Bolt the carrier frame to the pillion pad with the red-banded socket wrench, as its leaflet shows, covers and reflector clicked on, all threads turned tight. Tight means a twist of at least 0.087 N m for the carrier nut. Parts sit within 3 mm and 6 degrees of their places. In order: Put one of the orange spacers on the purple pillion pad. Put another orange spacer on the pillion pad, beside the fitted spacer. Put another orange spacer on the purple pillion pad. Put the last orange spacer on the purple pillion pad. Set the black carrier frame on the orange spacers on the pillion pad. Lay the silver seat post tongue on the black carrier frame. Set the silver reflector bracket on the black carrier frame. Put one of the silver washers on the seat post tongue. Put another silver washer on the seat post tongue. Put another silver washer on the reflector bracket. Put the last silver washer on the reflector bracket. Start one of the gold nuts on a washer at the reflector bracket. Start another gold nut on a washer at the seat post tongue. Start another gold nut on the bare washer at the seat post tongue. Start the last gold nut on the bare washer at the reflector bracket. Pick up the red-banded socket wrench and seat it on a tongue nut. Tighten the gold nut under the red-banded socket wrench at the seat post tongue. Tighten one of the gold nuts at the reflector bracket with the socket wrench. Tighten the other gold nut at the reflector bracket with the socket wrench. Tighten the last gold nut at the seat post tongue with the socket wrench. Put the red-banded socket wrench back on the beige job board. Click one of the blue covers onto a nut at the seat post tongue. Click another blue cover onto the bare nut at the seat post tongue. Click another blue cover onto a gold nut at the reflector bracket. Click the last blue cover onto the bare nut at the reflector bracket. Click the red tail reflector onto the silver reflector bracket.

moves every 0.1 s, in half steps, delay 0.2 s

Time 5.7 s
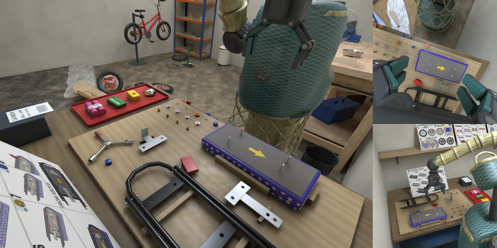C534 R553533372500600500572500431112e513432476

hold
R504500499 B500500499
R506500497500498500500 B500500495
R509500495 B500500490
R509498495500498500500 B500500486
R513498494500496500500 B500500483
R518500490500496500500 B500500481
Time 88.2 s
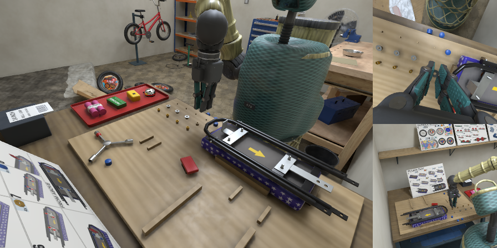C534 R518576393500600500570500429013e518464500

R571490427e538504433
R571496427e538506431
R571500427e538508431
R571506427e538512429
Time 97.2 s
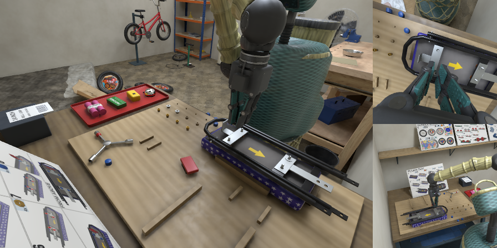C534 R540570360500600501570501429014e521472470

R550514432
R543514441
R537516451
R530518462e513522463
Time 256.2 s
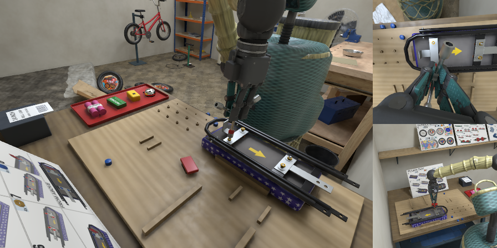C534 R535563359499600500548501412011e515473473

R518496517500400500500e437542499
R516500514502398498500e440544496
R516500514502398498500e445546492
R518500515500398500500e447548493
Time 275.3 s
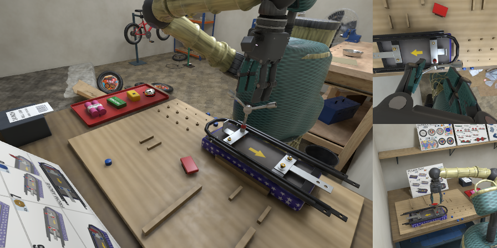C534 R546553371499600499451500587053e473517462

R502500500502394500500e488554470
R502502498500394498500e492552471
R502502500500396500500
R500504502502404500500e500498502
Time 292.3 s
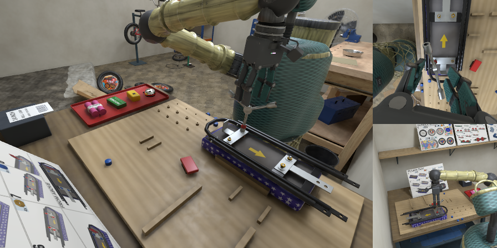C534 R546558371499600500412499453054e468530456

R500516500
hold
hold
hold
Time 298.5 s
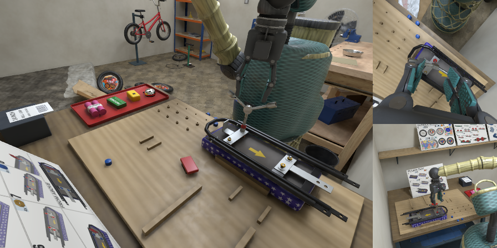C534 R546553371499600500594501466054e498481479

R500508500502414500500e457550476
R500524500502438500500
R500546500500474500500
R502556500
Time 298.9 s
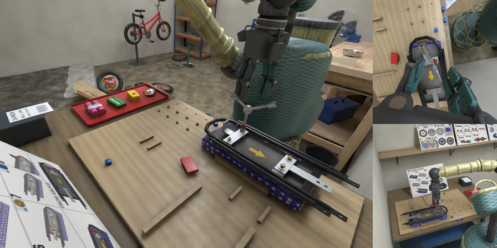C534 R547553371499600499593501536055e487492474

R502552500500500500500e487518490
R500534500
hold
R500500500
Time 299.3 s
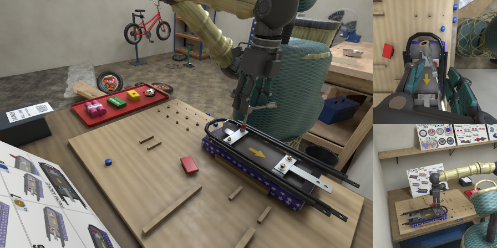C534 R547564371499600499588501547055e483497472

hold
R500502500500500500460
R500500500500518500460
R502500500500546500460
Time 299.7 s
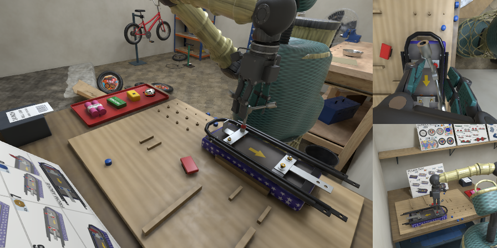C534 R546566371499600499588501547054e483498471

R502500500500574500480e531462512
R500500500500592500500
R500500500498600500500e552448521
R500498500498604500497
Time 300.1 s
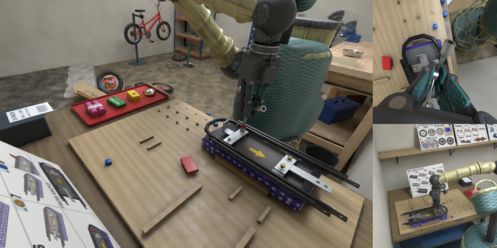C534 R547566371499600500599501515012e487492473

R500498500500604500500e564444517
R500498500500604500500e567446513
R500498500500594502500
R500498500500580502500e561460511
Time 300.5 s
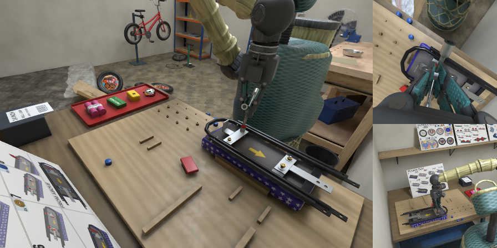C534 R546566371500600500581500441011e499481477

R500498500500566502500
R500498500500556500500
R502498498498540500500e532482504
R502498498500520500500
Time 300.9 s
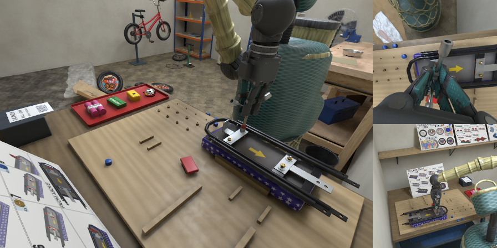C534 R546566371500600500536500407011e513472480

hold
hold
R502498498498520500500
R502498498498536500500
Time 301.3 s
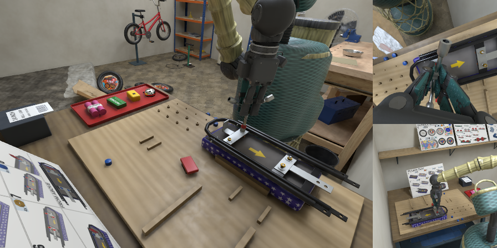C534 R546566371500600500514500401012e517469480

R502498498498526500500
R502498498500510500500
hold
hold
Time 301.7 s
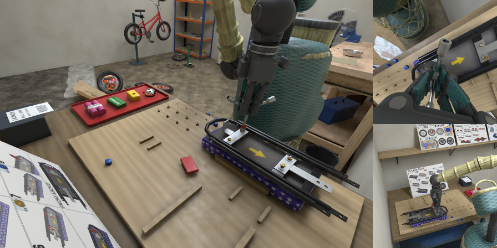C534 R546566371499600500498500400012e521467480

R502492498498496500500e492504503
R502486498498486500500e481508503
R503476496500464500500e467514502
R503468492500440500500e452524497
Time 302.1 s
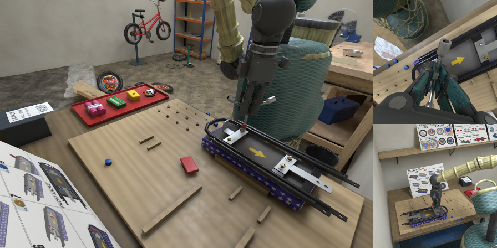C534 R546566371499600500499500400012e521467480

R508478485500418498500e440536483
R511490477500402498500e434548467
R512496471500398500500e435556459
R514498472500396500500e444558454
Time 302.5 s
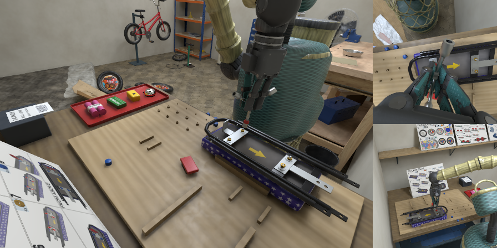C534 R548561369500600499541500409011e511473479

R516500470500396498500e450558451
R516502470500396498500e457560450
R514502470500398500500e463560450
R514500472500398500500e468558451
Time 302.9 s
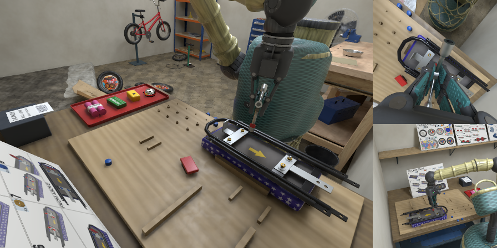C534 R550560363501600500594499466011e498485469

R514500472500398500500e474556452
R516502472500396500500e479556451
R516502472500396500500e485556451
R514500472500396500500e491554452
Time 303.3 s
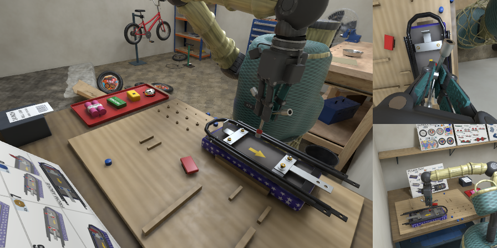C534 R553560356500600500590500543011e491498458

R514500472500396500500e494552453
R516500470500398498500e498548455
R516500470500398498500e500548456
R514500472500396500500e504546456
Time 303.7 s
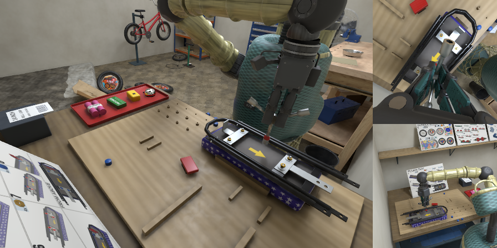C534 R556560350500600501532500595011e489510447

R514502472498396500500e506544460
R516502472498396500500e508542461
R514500472500396500500e511540461
R514502472500400500500
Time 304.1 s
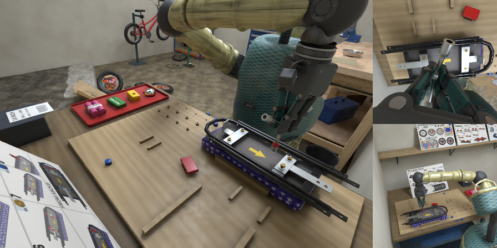C534 R560560343500600500455499589011e489521438

R511506479498416500500e514502486
R508506487498436500500e511492495
R505502495498466500500
R500502498500490500500
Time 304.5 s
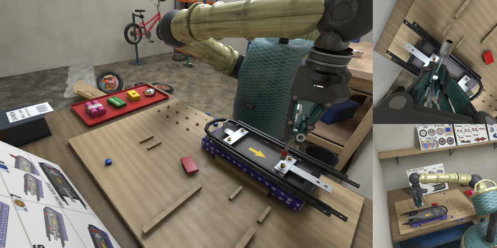C534 R562561337499600500407499536011e492526431

hold
hold
hold
hold
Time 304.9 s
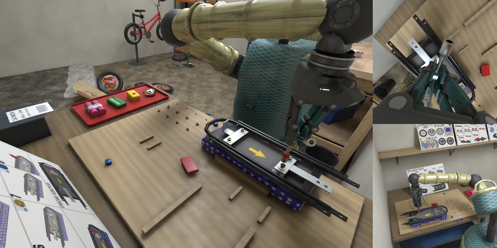C534 R563562336499600500402499521011e493526431

R497504492498502500500
R496508487
R497512490498502502500
R501510496
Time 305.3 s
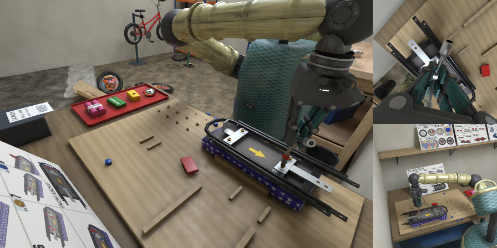C534 R562563335499600499402500522011e493526431

hold
R500502500
hold
hold
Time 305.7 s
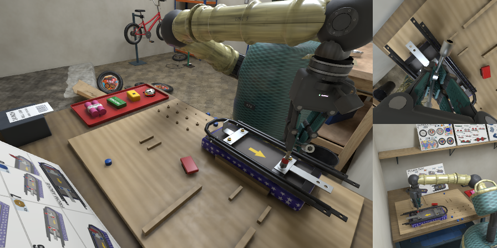C534 R562564334499600498403499523011e493527430

R500500500500530500500e502494502
R500504500500562500500
R502506500500582500500e511474508
R502504500500596500500
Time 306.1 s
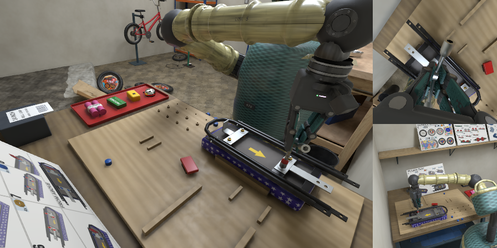C534 R562565334499600498408499538011e493526430

R502502498500602500500e519464509
R500498498500604502500
R500498498500606502500e523460509
R500498498500608500500
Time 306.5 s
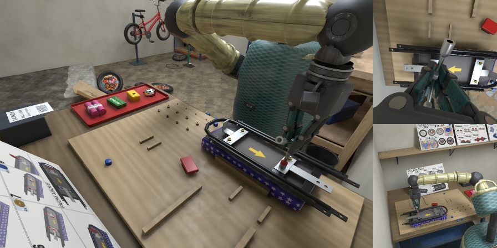C534 R563566334498600500457499590011e496519432

R500500498500608500500e525460512
R500498498500606500500
R500498498500606500500e528458514
R498498498500606502500
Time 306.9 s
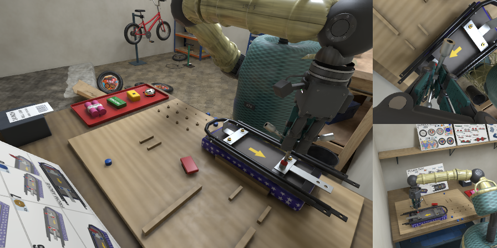C534 R562566334499600502537499593011e501510435

R498498498500606502500e532458515
R498498498500606500500
R498498500500608500500e536456517
R498496500500608502500
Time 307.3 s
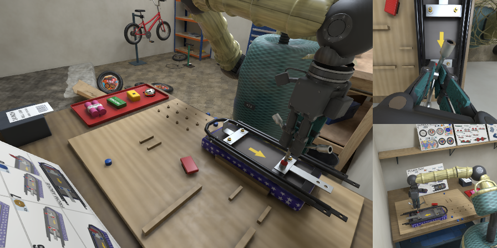C534 R562566333501600502593499537011e508501438

R498496500500606502500e546454521
R498498502500606502500
R498498502500606500500e554456520
R500498502500606500500
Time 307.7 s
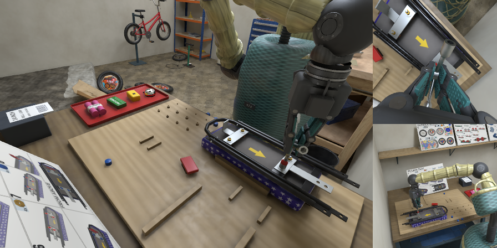C534 R562566333502600501590499456011e517491442

R500498502500606502500e564458517
R502498502500606502500
R502496500500608500500e575464514
R502496500500604500500e573470512
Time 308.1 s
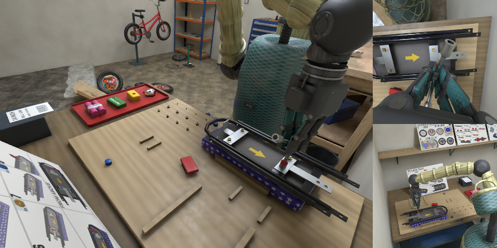C534 R561566334503600500529499404011e530482446

R500498500500590502500e537484507
R500498500500574502500e495500503
R498498500498544500500
R498498500498516500500e492500501
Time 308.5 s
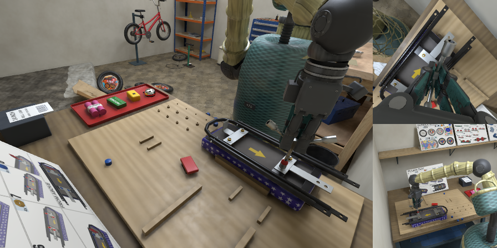C534 R562566334501600499457499410011e543476449

hold
hold
R500502500500498500540
R500502500500498500540
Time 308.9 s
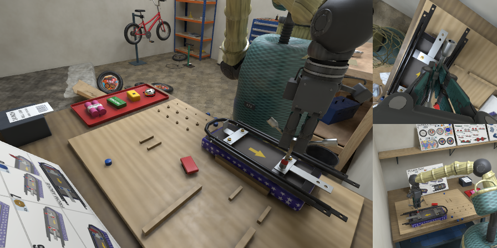C534 R562566334501600498445499416011e541476449

R500500500500500500540
hold
R500498500500498502500
R500482500500490500500
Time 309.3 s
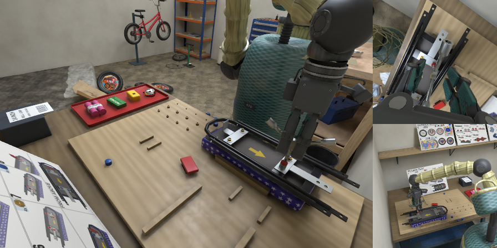C534 R561566334502600498445499416055e541476449

R502460502500476500500
R500450502500452500500
R500452500500426500500e452518499
R500464498500408500500e439528491
